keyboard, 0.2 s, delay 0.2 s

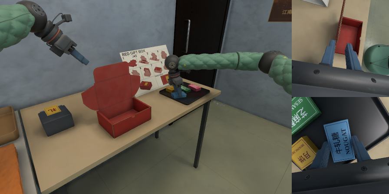R 199 454 928, 25 97 6, 25 0 -97, 48. L -251 163 637, 49 77 42, 65 0 -76, 23. Base. Camera 485, -1 46 89, 100 2 0

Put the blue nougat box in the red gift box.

R> a3 r32 s4 q1 x2
